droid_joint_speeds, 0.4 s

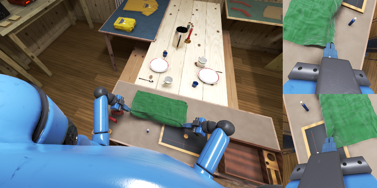R joints 20 -9 112 39 -107 -91, 382 -182 115, 9 61 -79, 99 -14 0, 2. L joints 24 -7 110 39 -110 -95, 382 206 115, 8 -61 -79, -99 -14 0, 1. Torso joints 723. Base. Camera 96 20 867, 49 15 -86, 29 -96 0

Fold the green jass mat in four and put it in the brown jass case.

[-0.07, 0.08, 0.00, -0.07, 0.05, 0.20, 1.00, -0.09, 0.06, 0.01, -0.05, 0.08, 0.23, 1.00, 0.000, 0.000, 0.000, 0.000]
